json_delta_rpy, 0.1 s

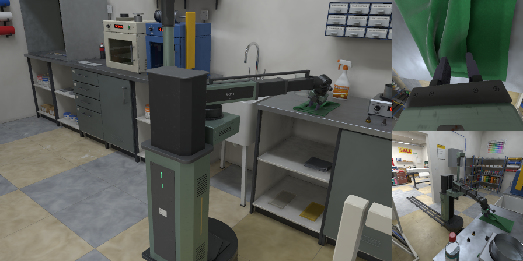R 755 -296 916, 29 27 -92, -6 -95 -30, 34. Base. Camera -1202 -900 1485, 74 57 -36, 62 -79 1

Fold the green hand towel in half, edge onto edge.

{"arm": {"position": {"x": 0.8, "y": -0.1, "z": -3.4}, "rotation": {"roll": -2.7, "pitch": 2.7, "yaw": -0.2}}}
